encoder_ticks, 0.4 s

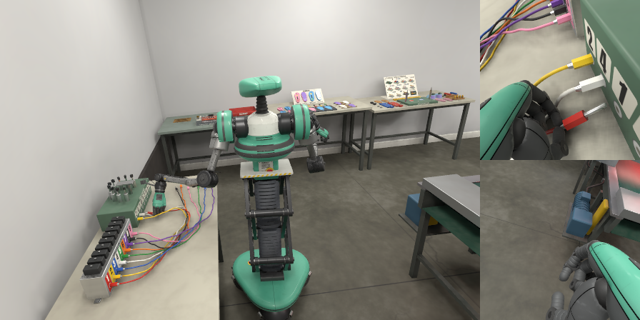R joints 3 15 15 131 -15 -114 79, 376 -407 1033, 32 9 -94, -6 -99 -12, 7, tips 18 31 106, 18 63 108, 6 43 74, -10 40 66, -22 39 60. L joints -25 16 67 85 -4 -97 134, -71 679 822, 2 32 -95, 97 24 10, 0, tips 15 -40 107, 19 -54 108, 7 -45 63, -10 -43 56, -22 -42 51. Torso joints 372. Base. Camera -1492 62 1766, 91 5 -40, 1 -100 -9
2080,2214,2216,3535,1877,749,2946,7,18,31,106,18,63,108,6,43,74,-10,40,66,-22,39,60,1758,2225,2810,3020,2007,949,3573,0,15,-40,107,19,-54,108,7,-45,63,-10,-43,56,-22,-42,51,372,0,0,2048

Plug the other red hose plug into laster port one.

2080,2214,2215,3536,1876,748,2947,7,18,31,107,18,63,108,6,43,74,-10,40,65,-21,39,60,1723,2201,2808,3061,2028,998,3510,0,23,-68,83,26,-28,85,7,-45,63,-10,-43,56,-22,-42,51,372,0,0,2048
